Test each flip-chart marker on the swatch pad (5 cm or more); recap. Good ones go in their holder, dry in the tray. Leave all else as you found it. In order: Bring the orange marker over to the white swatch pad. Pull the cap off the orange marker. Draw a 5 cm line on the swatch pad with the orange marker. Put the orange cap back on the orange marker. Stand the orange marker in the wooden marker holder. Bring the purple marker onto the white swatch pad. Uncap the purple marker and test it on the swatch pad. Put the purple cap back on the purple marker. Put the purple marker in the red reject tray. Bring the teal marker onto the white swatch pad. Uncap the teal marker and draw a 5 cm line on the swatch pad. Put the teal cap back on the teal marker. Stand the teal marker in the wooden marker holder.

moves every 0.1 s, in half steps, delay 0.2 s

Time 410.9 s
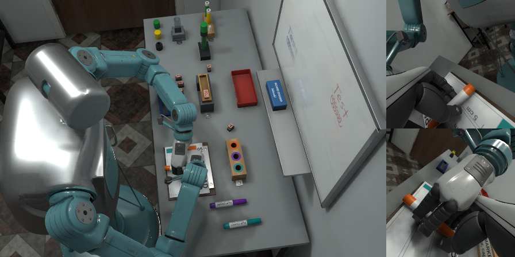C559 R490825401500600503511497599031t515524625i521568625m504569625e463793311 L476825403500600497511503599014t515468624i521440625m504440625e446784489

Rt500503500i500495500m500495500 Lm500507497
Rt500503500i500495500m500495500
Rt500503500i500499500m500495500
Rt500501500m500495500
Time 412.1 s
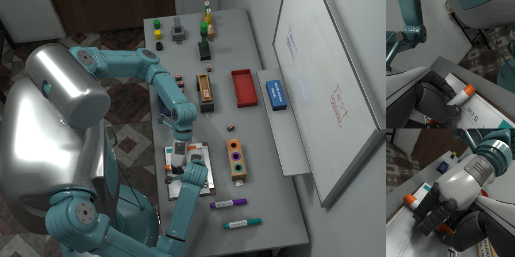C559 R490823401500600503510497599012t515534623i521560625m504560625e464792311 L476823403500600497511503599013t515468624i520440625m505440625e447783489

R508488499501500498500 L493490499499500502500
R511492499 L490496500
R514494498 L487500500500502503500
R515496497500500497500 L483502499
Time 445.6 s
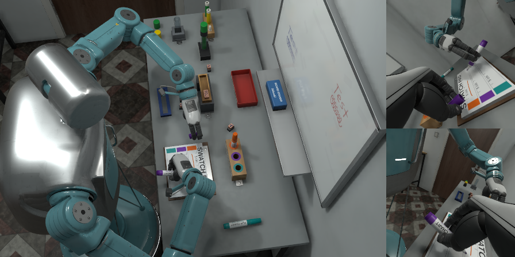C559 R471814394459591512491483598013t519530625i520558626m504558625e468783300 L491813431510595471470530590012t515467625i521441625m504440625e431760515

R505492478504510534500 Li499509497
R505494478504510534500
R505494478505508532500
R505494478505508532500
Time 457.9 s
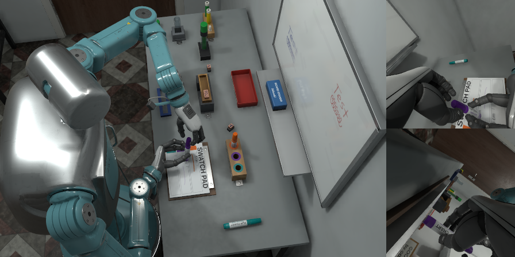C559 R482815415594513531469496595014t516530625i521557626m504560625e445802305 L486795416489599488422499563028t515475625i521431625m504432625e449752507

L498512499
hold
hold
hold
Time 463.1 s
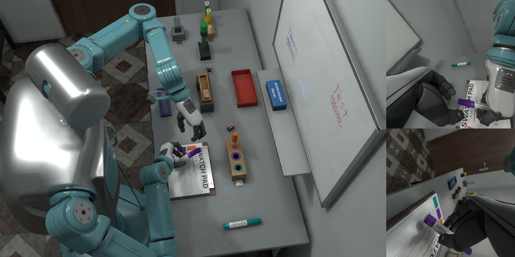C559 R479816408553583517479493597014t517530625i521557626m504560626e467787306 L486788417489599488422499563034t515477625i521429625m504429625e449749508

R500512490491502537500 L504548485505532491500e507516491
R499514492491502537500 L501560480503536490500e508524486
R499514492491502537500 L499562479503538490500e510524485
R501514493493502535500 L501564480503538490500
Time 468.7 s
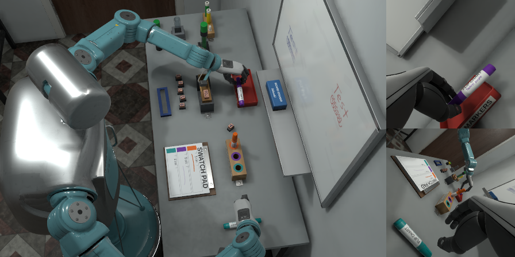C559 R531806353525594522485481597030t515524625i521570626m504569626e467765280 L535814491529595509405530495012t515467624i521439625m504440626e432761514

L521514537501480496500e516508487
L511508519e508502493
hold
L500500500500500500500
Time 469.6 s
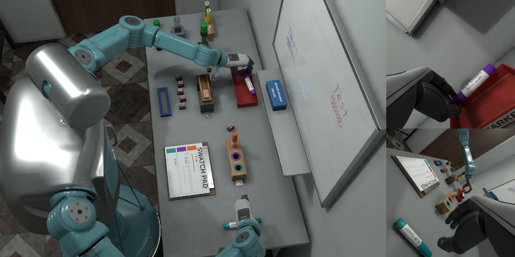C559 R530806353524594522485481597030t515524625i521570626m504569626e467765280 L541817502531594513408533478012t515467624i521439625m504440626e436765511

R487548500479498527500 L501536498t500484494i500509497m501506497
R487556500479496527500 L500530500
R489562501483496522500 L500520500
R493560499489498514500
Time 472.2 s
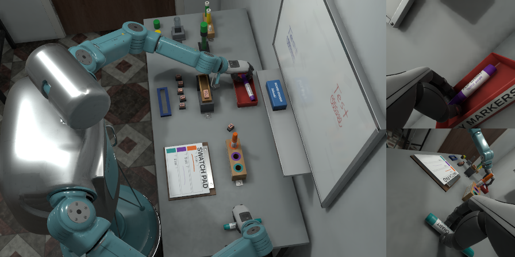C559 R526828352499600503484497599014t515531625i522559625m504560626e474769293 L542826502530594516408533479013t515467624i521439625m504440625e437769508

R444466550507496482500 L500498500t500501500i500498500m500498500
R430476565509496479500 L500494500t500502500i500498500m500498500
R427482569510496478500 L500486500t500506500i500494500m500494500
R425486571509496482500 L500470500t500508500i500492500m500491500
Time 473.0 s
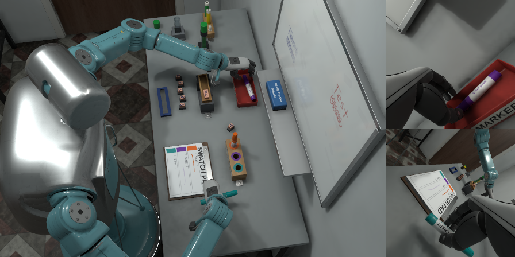C559 R505817373520597512479493598014t515531625i521559625m504560626e467770284 L542819502530594516408533479031t515476624i521430625m504430625e436766510

R430502575493494515500 L456466424503536500500
R433502574491494521500 L454482420503538500500e478476518
R435506571490494522500 L453490421504538501500
R445522559492494519500 L454494420506538499500
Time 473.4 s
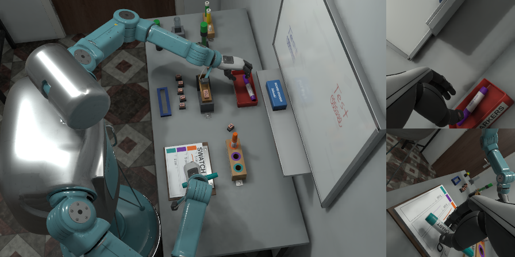C559 R490817389514598510476494597014t515531625i521559625m504560626e472773293 L535808489533594511406533499033t515477624i521429625m504429625e431760515

R461534543493496515500 L452498418506538499500
R478536521 L452500418506538502500
R492528507 L452500418506538502500
R500516500 L454500417506538499500
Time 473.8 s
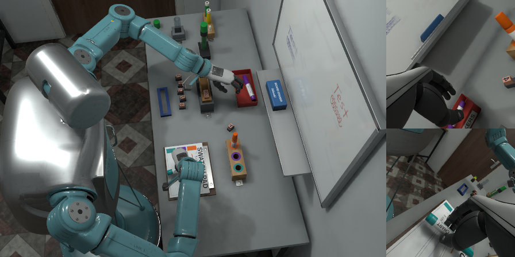C559 R477821402500600504473496596014t515531625i521559625m504560626e475778307 L525806471536593505409533526033t515477624i521429625m504429625e427757517

L452500418506538499500
L454500420506538502500
L455500418506538502500
L455502418506538502500e525496492
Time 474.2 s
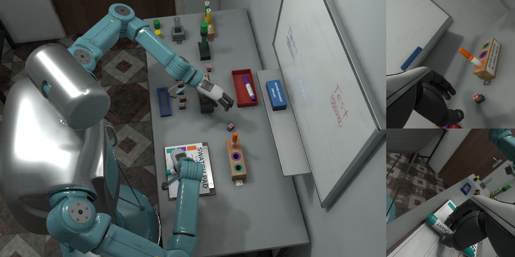C559 R476825402499600503473497596014t515531625i521559625m504560626e474780308 L514806454536593500420531552033t515477624i521429625m504429625e427757517

R500502500 L454502420506538502500e530496488
L456502421505538504500e535498485
L457506422505536507500e542500480
L459510426507534511500
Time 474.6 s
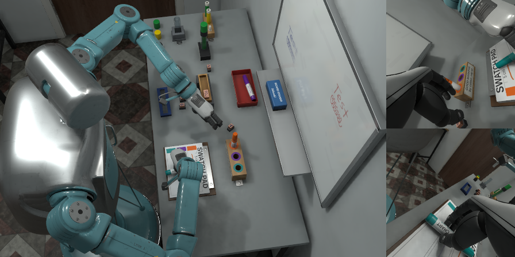C559 R476825402499600503473497596014t515531625i521559625m504560626e474780308 L504806436534594495438527574033t515477624i521429625m504429625e432757515

L462514429508534516500
L469518439508530522500
L476522447509524527500
L481530454510520529500
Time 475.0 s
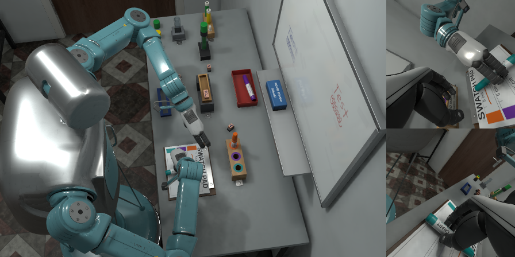C559 R476825402499600503473497596014t515531625i521559625m504560626e474780308 L495809420525596492457519589033t515477624i521429625m504429625e442757510

L485536458509518527500
L495546465505510519500
L503552474
L501548486
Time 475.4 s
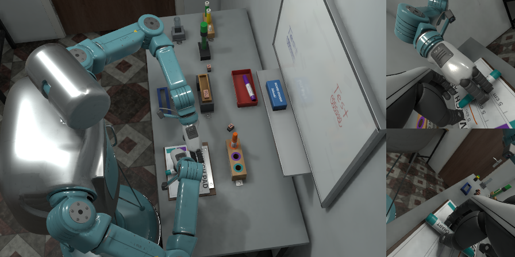C559 R476825402499600503473497596014t515531625i521559625m504560626e474780308 L490815410504600496470505595033t515477624i521429625m504429625e455756500

L501534496500500500500
L500518500
hold
hold
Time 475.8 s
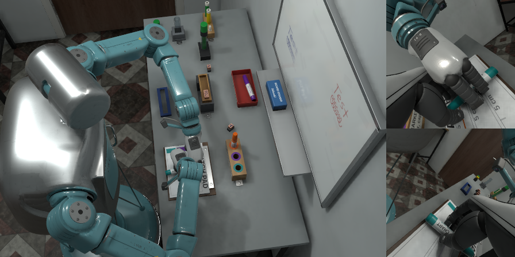C559 R476825402499600503473497596014t515531625i521559625m504560626e474780308 L490824406501600497471503596033t515477624i521429625m504429625e457761496

L500502503t500494500i500504500m500505500
L499502504500498500500
Lm500505500
L502502501498498499500t500494500i500504501m500505500
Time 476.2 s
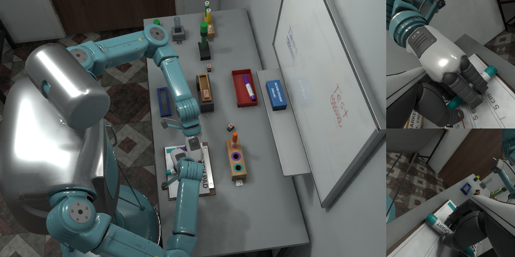C559 R476825402499600503473497596014t515531625i521559625m504560626e474780308 L490825406501600497471503596030t515476625i521431625m504431626e457761495

Rt503517495m500494497 Lm500505500
L500502500t500494500i500505500m500505500
Lt500494500i500507500m500506500
Lt500494500i500507500m500501500
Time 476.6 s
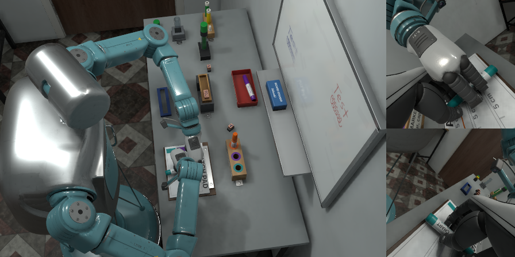C559 R476825402499600503473497596014t515531625i521559625m504560625e474780308 L490825406501600497470503595020t515472625i521435626m504437626e456762496

Lt500493499i500506499
Lt501494498i499504498m500503499
R501500498t503520493i499488496m500492497 L499502502t501487496i499508497m500506498
R501494498t504527489i499483493m500490495 L500494500t502479492i499514495m500508497
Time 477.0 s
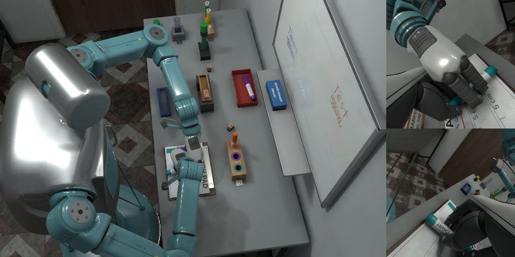C559 R476825402499600503472497596014t515531625i521559625m504560625e474780308 L490824406501600497470504595015t515469625i522439626m504439626e456762496

R500484500t504528489i499482493 L500484500t503472488i499518492m501510495
R500478500 L502476501i499518492
R498480499 L503476502t503473489i499519492
R494486498499500502500 L506482502m500510496
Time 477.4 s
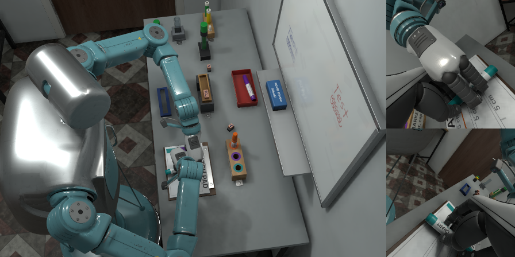C559 R476822402499600503473496596013t515532625i523559625m503560625e475779308 L490822406501600497470504595011t515467624i521440625m504440625e456761496

R491490498 L507488503
R490496497 L511492506501500498500
R487500497500500503500 L513494506
R484502498 L516494505
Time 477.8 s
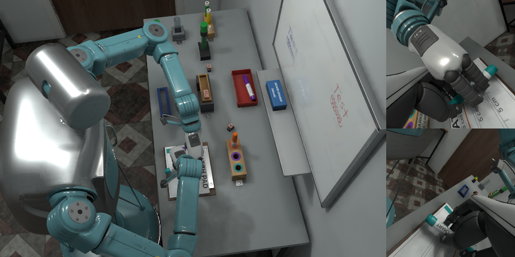C559 R476819402499600503473497596013t514532625i523558625m503560625e476778308 L490819407501600496470504595011t517467624i523440625m504441625e457759497

R484502498t507529489 L518494507501498496500
R494502498499500502500
R498502499
hold
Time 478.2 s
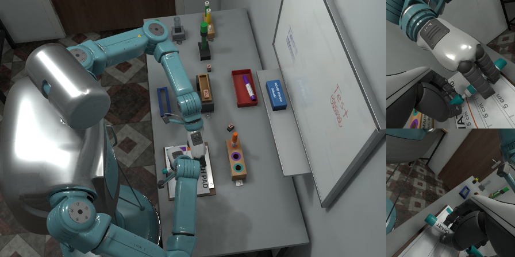C559 R474819402498600503473496596013t515532625i523559625m503560625e475778307 L493818408502600497470503595011t516467624i523441625m504441625e457758497

hold
R491492493502502504500t504526490i497484493m501491496 L507498513497500500500t501475490i497516493m501509496
R481486485504504511500t504523492i497485494m501492497 L513494528492500501500t501477492i497515495m501508497e484488523
R482486478505506522500t504522492i497486494 L505490555484500498500t501479493i498514495m501507497e456486549
R489488476505508532500t504521493i498487495m501493497 L488486575477502494500t501480493i499513495
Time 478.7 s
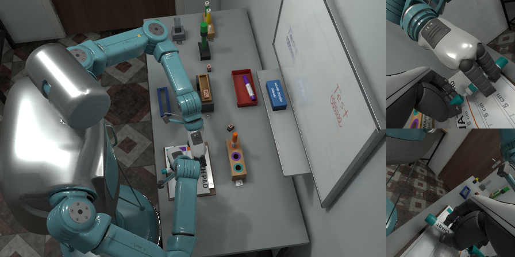C559 R473819401496600503473496596013t515532625i523559626m503560625e475779307 L493818409502600496470504595011t516467624i523441625m504441625e456758498

R492490475504510537500t503520493i499487495m501494497 L481486585473502492500t501481493
R494490475506510538500t502519494i500487496m501495498 L485486580473500492500t501481494i498512496m500507497
R494492475506510538500i500488496 L488490562479500494500t501482494
R493492474506510538500t501518494 L493494543488500496500i499511496
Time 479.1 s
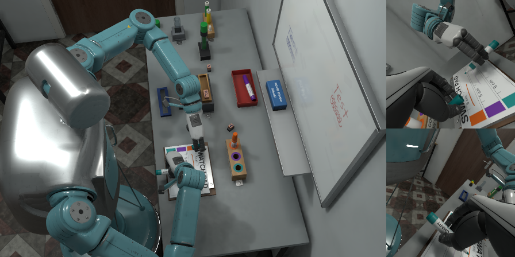C559 R469816396476597508481488597013t517531625i520560626m504559625e472779301 L492815422506598481471520594012t515467625i522441625m505441626e443756510

R493492474506510538500 L497496520494500498500m500506497
R493492474506510538500m500495498
R493494474507508536500 L500500500
R491494473507510536500
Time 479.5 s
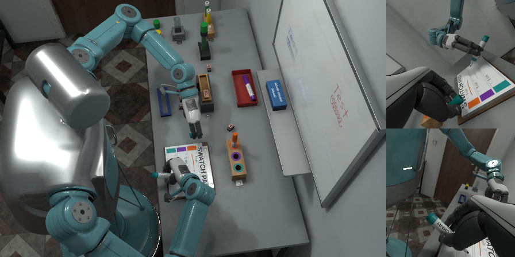C559 R467814391451586515493479598013t516532625i521560626m505559625e467781295 L491813432510595471471531591012t515468625i521441626m504441626e432756516

R490494474506510538500
R492494475506508538500
R494500482505506529500
R494508488503506518500
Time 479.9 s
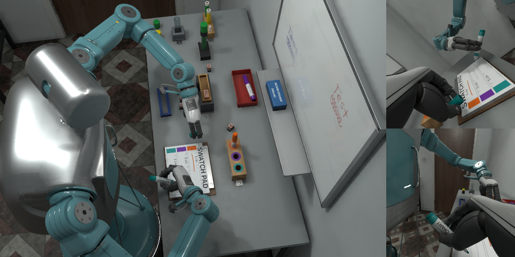C559 R464812386431569523506475596013t516532625i521560626m505560625e461783291 L491813432510595471471531591012t515468625i521440626m504440626e432756516

hold
hold
hold
R502506501506494499500
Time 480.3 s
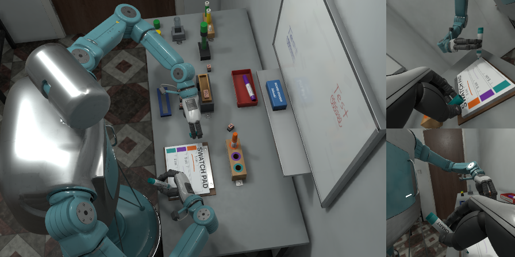C559 R462812383422557528514473595013t516532625i521560626m505560625e458785289 L491813432510595471471531591012t515468625i521440626m504440626e432756516

R502512501512488502500
R502516501513488500500e508512522
R499516504511490499500t500517494e508510519
R498512519
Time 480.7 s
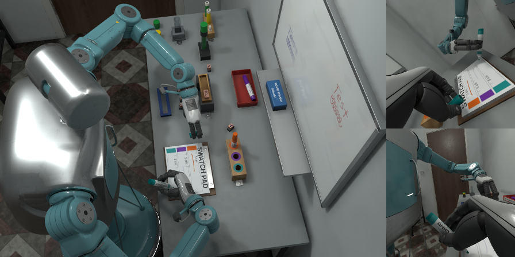C559 R463813383421555526510470595013t516532625i521560626m505560625e458786292 L491813432510595471471531591012t515468625i521440626m504440626e432756516

R497508533
R495504542
R494502546500500500500
R495500547
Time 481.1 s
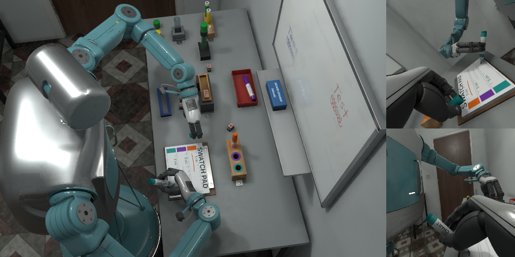C559 R462815387420554526506465593014t516531625i521560626m505560625e460789296 L491813432509595471471531591012t515468625i521440626m504440626e432756516

R495500547 Lt501483494
R494500549
R494498546
R498488534499498494500
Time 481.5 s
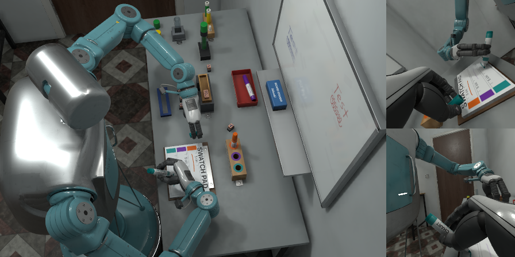C559 R461816397420554526506465593013t516531625i521560626m505559625e462791304 L491813432509595471471531591012t515468625i521440626m504440626e432756516

R504482521498498486500
R508486512497494475500e527476504
R511494506495492468500
R512500504495490465500
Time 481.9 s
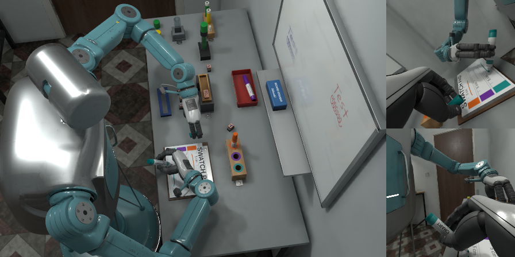C559 R461814404422558524503465594014t515531624i521560626m505560625e465791309 L491813432509595471471531591012t515468624i521441625m504441625e432756516

R512502504493490464500
R512500504494490462500
R512502504494490462500 L500500497
R510502503494490462500 L501502486504500501500
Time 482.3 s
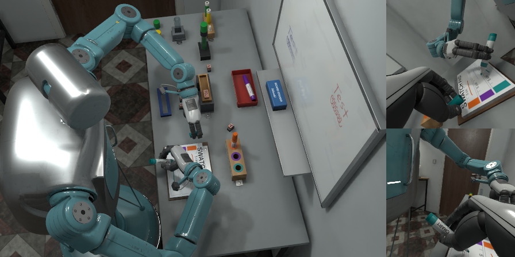C559 R464814405438577517488470595014t515531624i521560626m505560625e471786310 L491813432509595471471531591012t515468624i521441625m504441625e432756516

R510502503493490464500 L505504471512500504500
R510502503493490464500 L511506455519500505500
R512502504494490462500 L511508445522500507500e571488462
R510504503496490463500 L510510439522500507500e576488453
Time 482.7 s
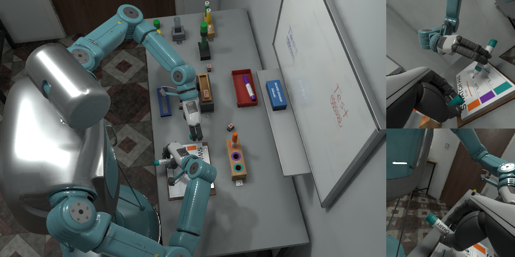C559 R467815406461592509474480594014t515531624i521560626m505560625e475781311 L491814429508596474471527592012t515468624i521441625m504441625e435756514

R510504503495490465500 L511508442522500507500
R507502503494492472500 L509506453519500505500
R505502504498494480500 L506504467513500503500
R503500500500498490500 L502502484506500502500
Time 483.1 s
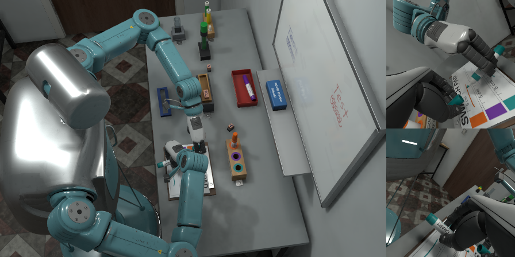C559 R471816406486599503463492593014t515531624i521560626m505560625e479777313 L493816417503600490470510595012t515468624i521441625m504441625e451754505

R501500498500500497500
L500500500
hold
hold
